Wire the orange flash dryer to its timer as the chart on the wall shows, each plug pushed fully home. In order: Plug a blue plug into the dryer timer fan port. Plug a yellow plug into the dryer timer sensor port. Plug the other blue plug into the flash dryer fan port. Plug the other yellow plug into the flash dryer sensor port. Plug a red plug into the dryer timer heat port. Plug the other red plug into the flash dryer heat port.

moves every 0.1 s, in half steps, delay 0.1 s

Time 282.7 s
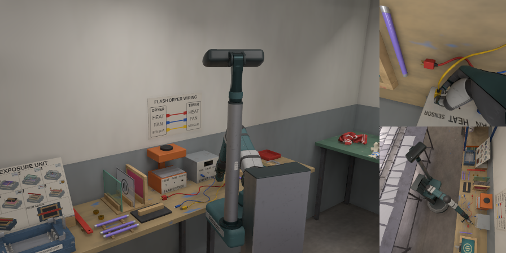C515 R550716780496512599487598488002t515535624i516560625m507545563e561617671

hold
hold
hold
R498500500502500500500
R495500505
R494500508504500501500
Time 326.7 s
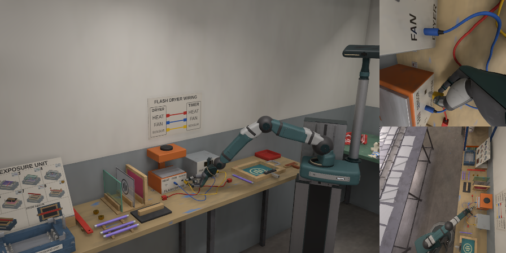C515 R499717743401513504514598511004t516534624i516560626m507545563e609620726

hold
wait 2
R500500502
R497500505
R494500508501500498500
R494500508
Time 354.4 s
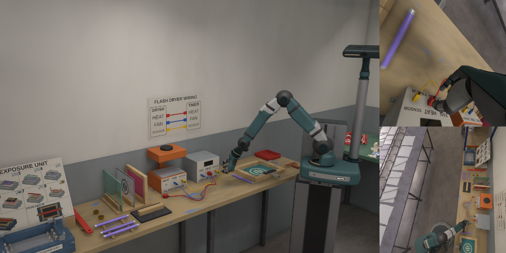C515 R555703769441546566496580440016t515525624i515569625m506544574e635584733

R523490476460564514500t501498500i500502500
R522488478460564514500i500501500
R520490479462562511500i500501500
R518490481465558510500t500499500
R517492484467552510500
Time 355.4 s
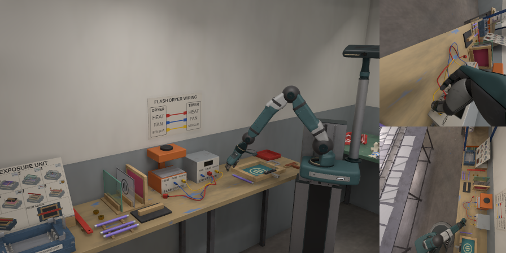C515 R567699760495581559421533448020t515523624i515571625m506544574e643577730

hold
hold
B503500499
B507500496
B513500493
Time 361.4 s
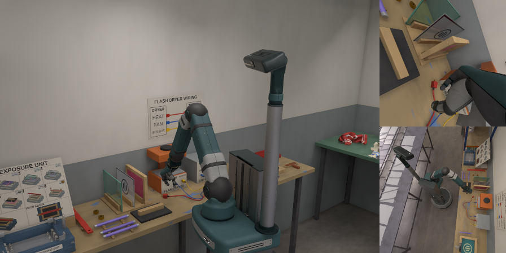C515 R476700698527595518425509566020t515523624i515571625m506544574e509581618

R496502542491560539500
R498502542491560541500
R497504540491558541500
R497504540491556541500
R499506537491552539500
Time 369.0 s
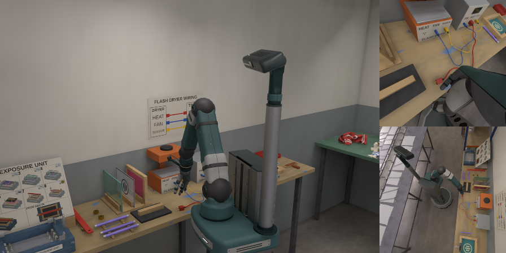C515 R487699671461585464543551574020t515522624i516572625m506544574e516574611

R498500499 B546498445
R500500500500502500500 B554497434
B560496426
B562496424
R500502502 B562496425
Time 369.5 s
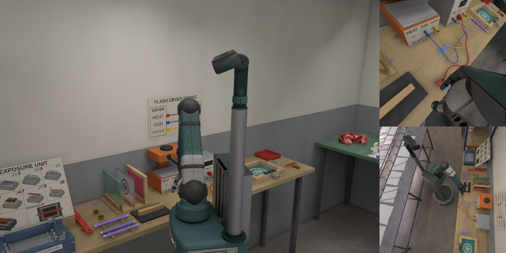C515 R484699674454585474559551562020t515522624i516572625m506544574e501574609

B560496426
B556496432
B547497443
B537498456
R502498500 B525499470
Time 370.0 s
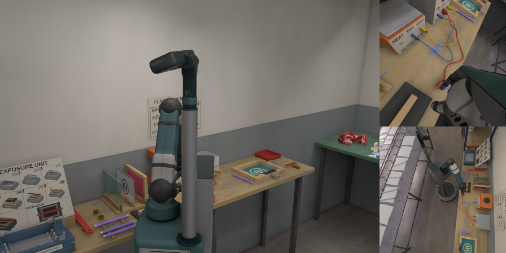C515 R483699678449585486572551546020t515522624i516572625m506544574e483574611

B513499485
R500500498500498500500
hold
R500500500
hold
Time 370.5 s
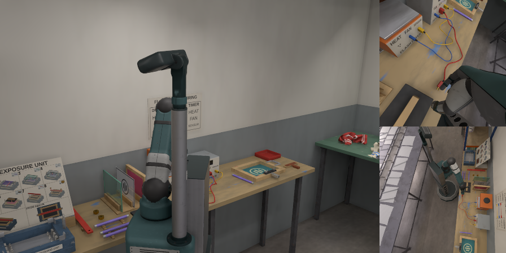C515 R482699678449585487573551544020t515522624i516572625m506544574e478574612

hold
hold
R507502503490510502500
R514506507479522507500
R521508511469532509500
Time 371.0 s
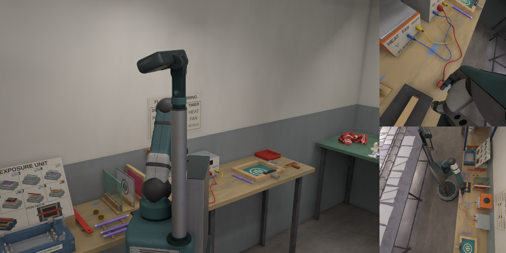C515 R483699678447583486575554538020t515522624i516572625m506544574e478574613

R526510512461540509500
R528512512454546507500
R528512514452548505500
R528514514449546502500
R528512514449546500500
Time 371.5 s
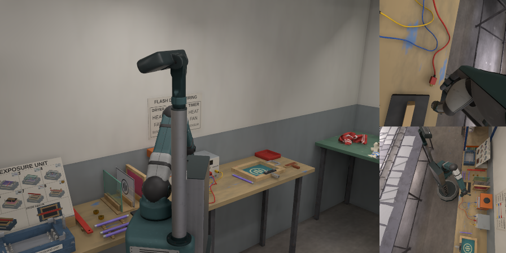C515 R489702681435573480576564487020t515522624i516572625m506544574e484585625

R528512514446544496500
R528512514445542493500
R526516512449538492500
R526518512450534489500
R523522509455528490500
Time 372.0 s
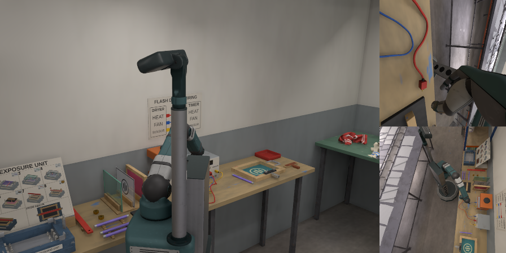C515 R496705685429566473563541434020t515522624i516572625m506544574e491607641

R518530508461522491500
R514542505471514492500
R507550503483508496500
R504550501
R502540500498500500500
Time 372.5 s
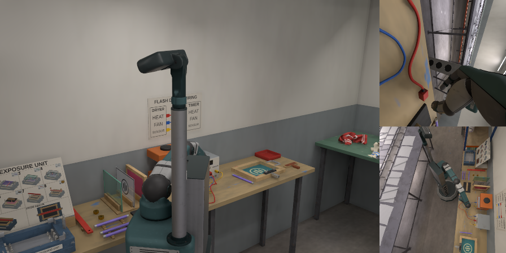C515 R500714686429562466554517417020t515522624i516572625m506544574e495633649

R502522500
R500508500500500500500
hold
hold
R484512492496498501500
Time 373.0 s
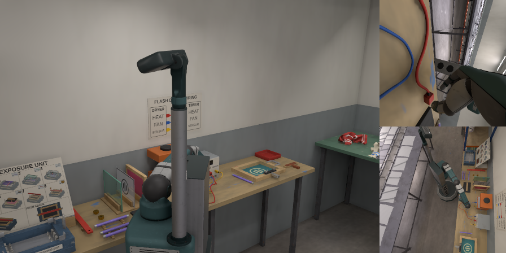C515 R500718686429562466554516417020t515522624i516572625m506544574e495639650

R470524485490494502500
R467532483490494502500
R474530488494494501500
R483526490496496501500t500504500i500496500
R490522492
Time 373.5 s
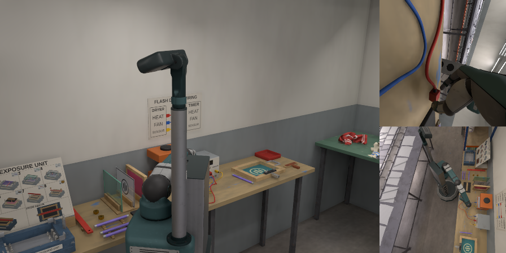C515 R494725683429558460557512419020t515522624i516572625m506544574e492642651

R495512497t500504500i500496500
Rt500503500i500496500
Rt499503500i499496500
Rt499503500i499496500
Rt500503500i500495500
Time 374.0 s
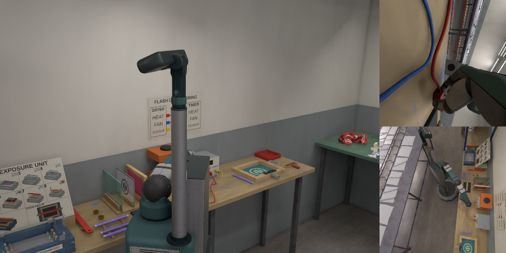C515 R493727682430558459557512419012t515528624i515565625m506544574e491644651

Rt500503500i500495500
Rt500501500i500498499
Rt501506499i501494498m500500499
Rt501511497i502490497m500500497
R500496500t501513496i502488496
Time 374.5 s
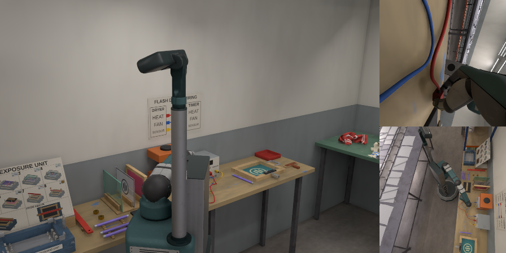C515 R493727682430558459557512419010t515529624i515563625m506544574e491644651

R500480500503500497500t501513496i502488496m500500497
R500458498509502494500m500500497
R499430496515506486500m500500497
R496410499522508480500m500500497
R490410511535512473500
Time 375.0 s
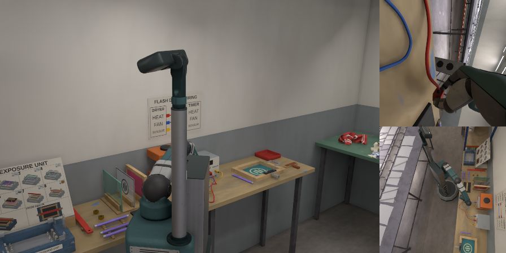C515 R493717682433566466556515418008t515530624i516562625m506544569e491631650

R480424521546514469500m500500497
R476446530554518467500
R473466535556520468500
R472482539555522473500t502512497m500500497
R471490542558522478500
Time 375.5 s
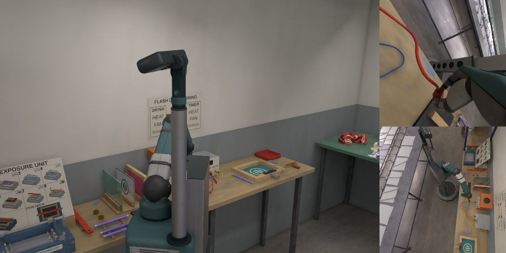C515 R489703690452587509550535421008t515530624i516562625m506544566e483597636

R471496542559524482500
R473498541561526488500
R473502543562526492500
R473504543563526495500
R473506543562526502500
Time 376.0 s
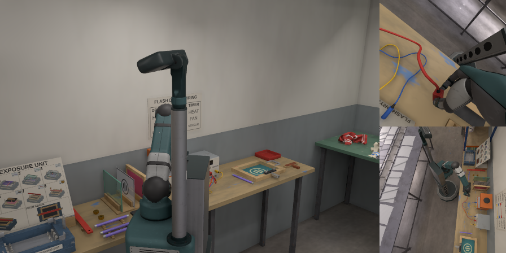C515 R483702702469577556542564436008t515530624i516562625m506544563e476583625

R473508543561526506500
R476514545560524510500
R475522543559522513500
R475536541553518514500
R476550537545514516500
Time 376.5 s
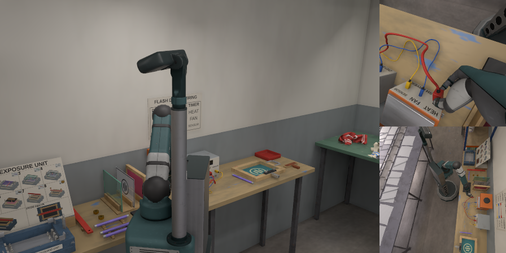C515 R476704716484530594525594475008t515530624i516562625m506544563e472585627

R480558527534510513500
R484558520523506511500
R487550515516504508500
R488540511512502507500
R493522506507502503500
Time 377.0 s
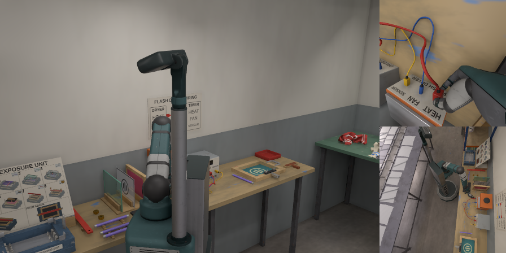C515 R472716722490505599514599497008t515530624i516562625m506544563e470601640

R499508502
R502502500500500500500
hold
Rt502513497i501488497m500501499
hold
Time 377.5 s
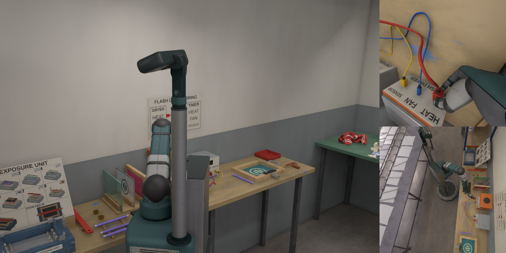C515 R472718723490503599513599498008t515530624i516562625m506544563e469604643

hold
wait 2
R499498502
R497498507502500501500
R496498511
R496500511502500501500
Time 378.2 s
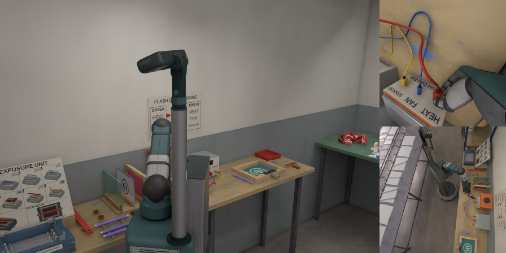C515 R471717724490502599513599499008t515531624i515563626m506545562e469604643

R498500509
R497500505
R495500503
R495500503
R493498504
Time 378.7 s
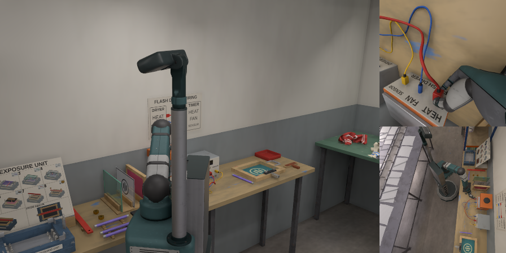C515 R471717725490501599512599500008t516531624i515563626m506545562e469605643

hold
R497498503500500500500
R497500503
hold
hold
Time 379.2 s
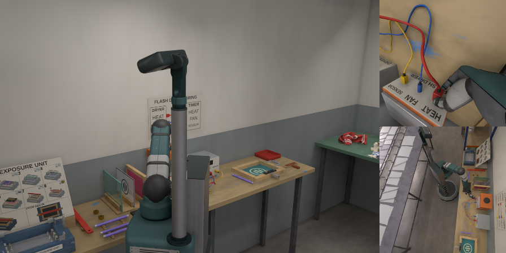C515 R470717726490501599512599500008t516531624i515563626m506545562e469605643

R497498503
R495496505t502520493i504479492m500500501
R492496508500498500500t503530487i506469486
R492494510t503530486i506468485
R493494512t503531486i506467484
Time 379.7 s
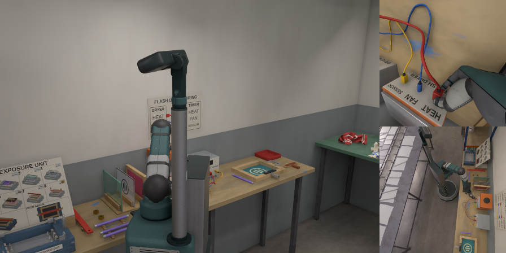C515 R470717726490502599512599500007t516532624i516563626m506545563e468605643

R493494514
R491494514
R490492517502498500500
R490492519
R490492519
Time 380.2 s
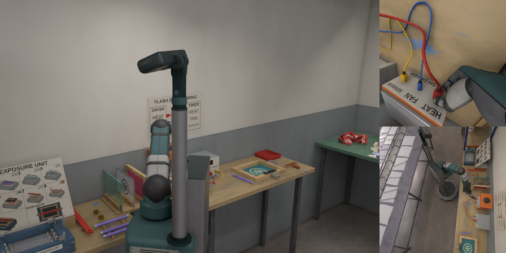C515 R469717727489502599512599499006t516533624i515563625m506545563e468605643

hold
hold
hold
R491492514
R487492515
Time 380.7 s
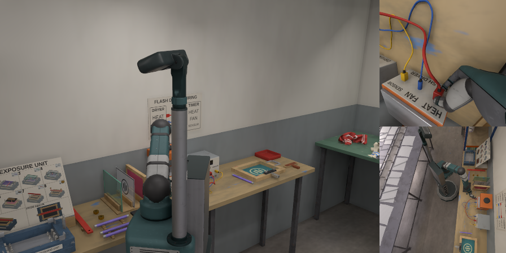C515 R469717727489502599512599499006t516533623i515563625m506545563e468605643

hold
hold
hold
R496494507
R498498500
R500498498
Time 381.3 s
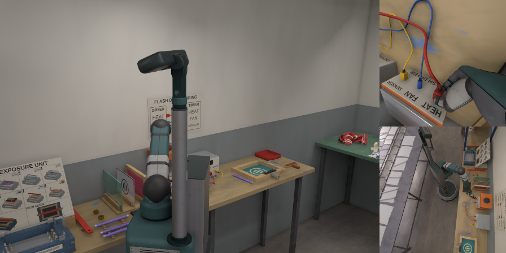C515 R468717727489502599512599499006t516533623i515563626m506545563e468605643

R501498496
R498498500
R497498503
R495498503
hold
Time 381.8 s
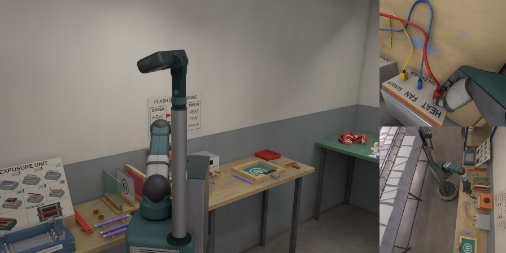C515 R468717727489502599512599500006t516533624i515563625m506545563e468605643

hold
R499498502t501516495i503482494
R500498500500500500500t500501500i500499500
R498498500496500501500t500498500i500502500
R498498500492500500500t500496500i500504500
R498498500487500499500i500503500
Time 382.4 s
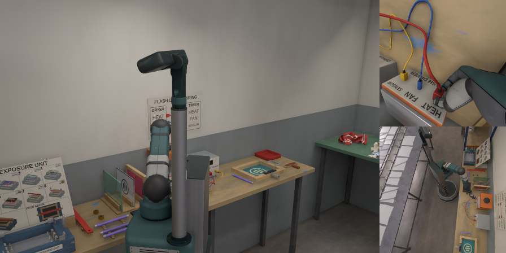C515 R468717727489503599512599499009t516531624i515565626m506545563e468605643

R497498497485500499500t500497500
R493496481484498500500t500498500m500499503
R490490465481496498500t500498500m500499507
R497468453474494494500
R508444449468488487500t500497500i500501499m500500503
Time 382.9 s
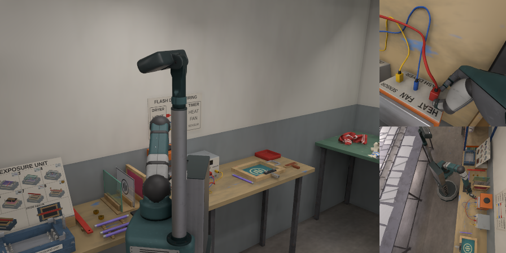C515 R467716724488516598513598486014t515527624i515568626m506544566e467600640

R524430439470480478500m500500502
R539430429475470473500t500494501i500505500m500500502
R547442421484462467500
R550456416492456465500t500494500i500506500m500500502
R547468419494458466500t500495500i500504500m500500502
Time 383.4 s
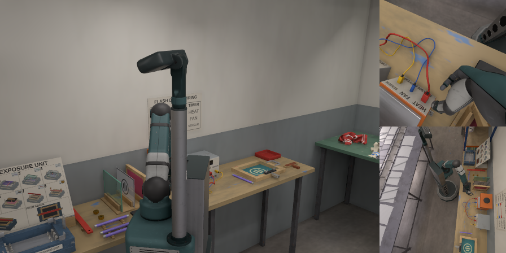C515 R473702707475541588536588470021t515522625i515572626m507544571e471581622

R544472424496462468500i500504500m500500503
R538476433497466472500t500496500i500504500
R534480443496470476500t500496500i500505500
R528484454497476480500
R522488462496482484500i500502500
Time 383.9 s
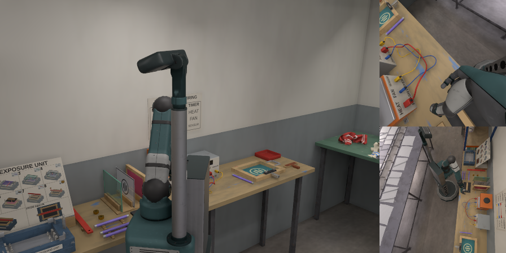C515 R482695688460552575566574484030t515516624i515578625m507544574e475572608

R513492478498490490500
Rt500499500
R502500500
hold
hold
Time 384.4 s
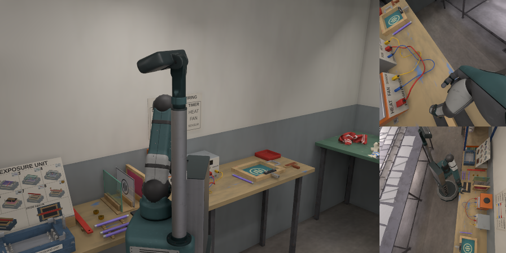C515 R485694682457556571572568489033t515514625i515580625m507544574e476569603

hold
R500500500500500500500
hold
hold
hold
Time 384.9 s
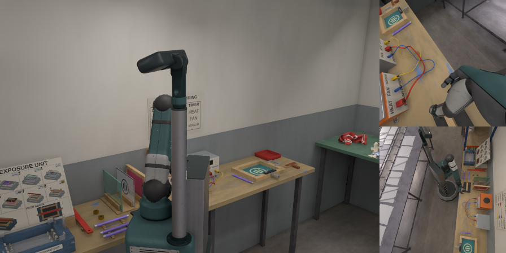C515 R485694682458556571572568489034t515513625i515580625m507544574e476569603

hold
hold
hold
hold
hold
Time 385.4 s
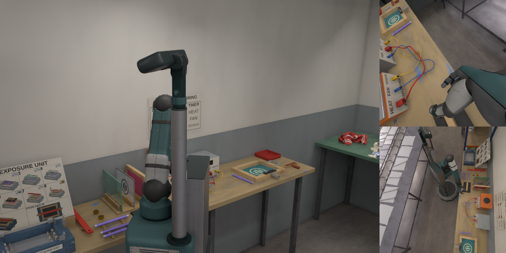C515 R485694682458556571572568489034t515513625i515580625m507544574e476569603

done
